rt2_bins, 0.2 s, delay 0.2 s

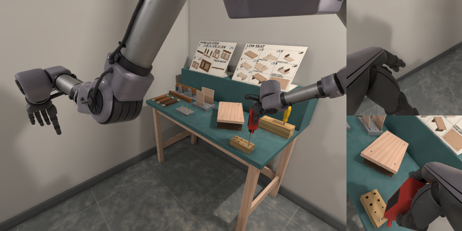R 135 -340 211, 8 6 -100, 41 -91 -2, 36, tips 7 20 123, 22 69 125, 5 73 125, -12 43 56, -28 40 51. L 592 425 335, 0 0 -100, -100 0 0, 96, tips 15 12 123, 26 -105 124, 5 -106 125, -16 -106 122, -40 -102 103. Base. Camera -154 489 669, 65 -60 -47, -70 -72 -4

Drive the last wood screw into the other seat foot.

0 128 128 140 128 128 128 200 128 128 128 128 128 128 128 128 128 128 128 128 128 128 128 128 128 128 128 128 128 0 128 128 128 128 128 128 128 128 128 128 128 128 128 128 128 128 128 128
